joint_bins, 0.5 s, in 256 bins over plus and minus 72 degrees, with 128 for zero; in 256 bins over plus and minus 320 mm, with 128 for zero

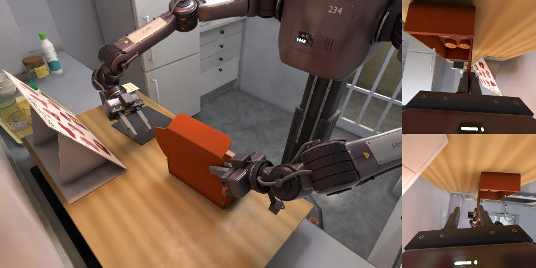R joints 85 37 -109 38 -42 76 20, 650 -239 235, 5 89 -46, -98 -4 -19, 42. L joints 61 32 -59 66 -62 26 30, 602 24 234, 4 -88 -47, 100 4 0, 5. Torso joints 864. Camera 938 313 711, -54 -55 -64, -71 70 -1

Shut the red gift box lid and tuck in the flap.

125 109 116 107 146 143 161 97 128 128 128 128 128 128 128 0 129
